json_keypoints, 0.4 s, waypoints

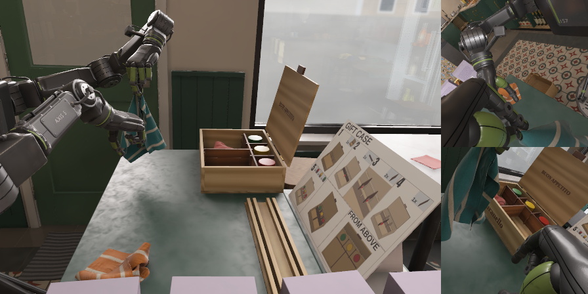R 449 7 994, 5 25 -97, 79 58 19, 24, tips 15 20 124, 15 74 125, 6 43 74, -10 40 66, -21 39 59. L 453 156 1115, -4 -8 -100, 41 91 -9, 0, tips 11 -43 124, 24 -46 124, 6 -53 126, -10 -43 56, -22 -42 51. Base. Camera 614 -832 1347, 9 92 -38, 100 -8 4
{"right": {"points": [442.5, -22.2, 1110.2, 431.5, -5.5, 989.8, 466.5, 20.2, 998.3], "thumb": [14.8, 19.6, 124.4], "index": [15.1, 74.3, 125.2], "middle": [6.0, 43.4, 74.3], "ring": [-9.6, 39.8, 65.7], "little": [-21.4, 39.2, 59.3]}, "left": {"points": [457.7, 165.5, 1234.2, 457.4, 164.7, 1113.8, 449.2, 146.6, 1115.6], "thumb": [10.6, -43.2, 124.5], "index": [24.1, -46.2, 124.3], "middle": [5.7, -53.2, 126.4], "ring": [-9.9, -42.6, 56.1], "little": [-21.8, -41.6, 51.2]}, "base": [0.0, 0.0, 0.000]}

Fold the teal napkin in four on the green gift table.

{"right": {"points": [453.7, -25.1, 1091.7, 435.3, 9.8, 976.2, 474.1, 29.8, 984.7], "thumb": [15.1, 19.7, 124.4], "index": [14.8, 74.4, 125.2], "middle": [5.8, 43.5, 73.9], "ring": [-9.7, 39.7, 65.8], "little": [-21.1, 38.5, 59.3]}, "left": {"points": [457.6, 165.8, 1234.4, 457.4, 165.0, 1113.9, 449.1, 146.9, 1115.7], "thumb": [18.2, -72.8, 110.9], "index": [19.5, -35.2, 119.0], "middle": [4.5, -36.5, 116.7], "ring": [-9.9, -42.1, 56.2], "little": [-21.4, -41.6, 51.1]}}
